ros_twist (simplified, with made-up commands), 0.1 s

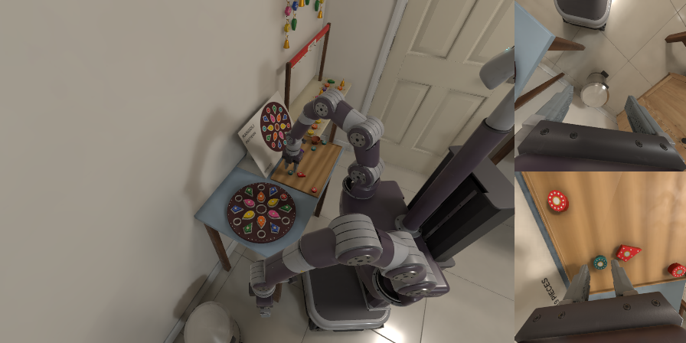R 301 -445 52, 1 0 -100, -84 54 -1, 40. L 467 194 134, 0 0 -100, 0 100 0, 94. Base. Camera 455 405 1030, 2 -65 -76, -100 2 -5

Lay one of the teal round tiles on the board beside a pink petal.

right_twist: {linear: {x: -0.001, y: -0.006, z: 0.004}, angular: {x: 0.00, y: 0.00, z: 0.00}}
right_gripper: {position: 0.040}
left_twist: {linear: {x: 0.000, y: 0.000, z: 0.000}, angular: {x: 0.00, y: 0.00, z: 0.00}}
left_gripper: {position: 0.094}
cmd_vel: {linear: {x: 0.000, y: 0.000}, angular: {z: 0.00}}
